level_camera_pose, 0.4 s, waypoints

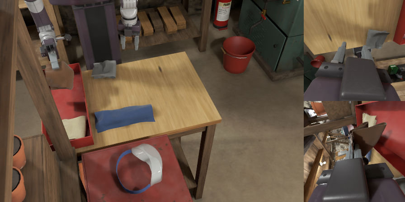R -440 892 1027, 33 29 -90, -10 96 27, 6. L -125 895 1169, -4 100 -6, -99 -4 10, 50. Base. Camera 1874, -2 74 68, 100 3 0
R390723507533529410490596527006 L469724542496600494401496510050 B500500500

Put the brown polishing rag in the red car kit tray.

R398729485554535424480594529005
